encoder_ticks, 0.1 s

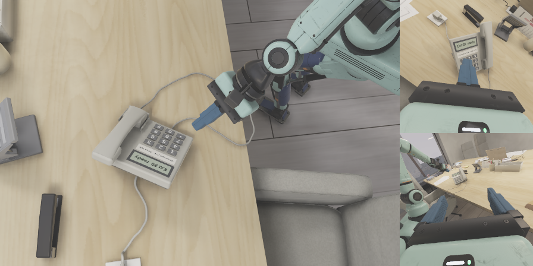R joints 9 18 -1 94 60 89 64, 367 -99 1075, -4 99 -14, 99 2 -12, 94. L joints 72 -7 -2 118 96 7 88, 98 670 967, 28 68 -67, 95 -29 9, 0. Torso joints 275. Camera -10 909 1740, 12 -27 -95, -79 -61 8
2155,2251,2035,3118,2729,3064,2772,94,2868,1970,2026,3395,3141,2130,3053,0,275

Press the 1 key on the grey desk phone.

2155,2251,2035,3118,2729,3064,2772,94,2825,2062,2079,3348,3133,1916,3150,0,275
